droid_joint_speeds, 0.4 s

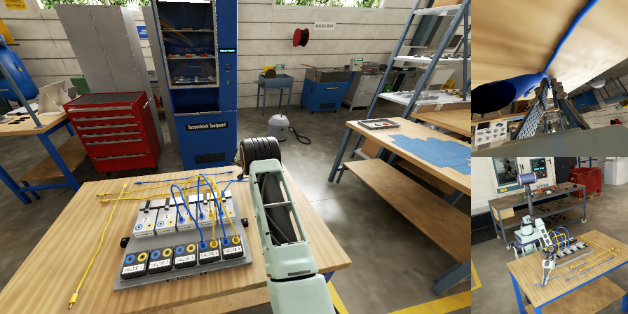R joints 3 63 -2 68 -62 37 -80, 765 -198 23, 40 -57 -72, 82 57 0, 12. Torso joints 364. Base. Head -12 33. Camera 7 117 670, 82 -17 -55, -20 -98 0

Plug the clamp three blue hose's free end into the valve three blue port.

[0.00, 0.00, 0.00, -0.01, 0.00, 0.00, -0.01, 1.00, 0.000, 0.000, 0.000, 0.000, 0.00, 0.00]
